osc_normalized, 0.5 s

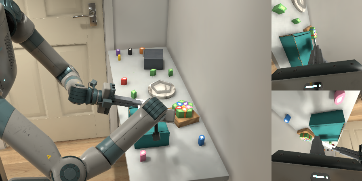R 699 -31 911, 17 69 -71, -97 24 0, 0. L 614 62 921, 95 10 -29, 29 3 96, 0. Base. Camera 561 -1091 1777, 3 83 -56, 100 -4 0

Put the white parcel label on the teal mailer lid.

[0.000, -0.003, 0.000, 0.000, 0.000, 0.000, 0.99, 0.003, -0.071, -0.003, 0.003, 0.002, 0.014, 1.00, 0.000, 0.000, 0.000]
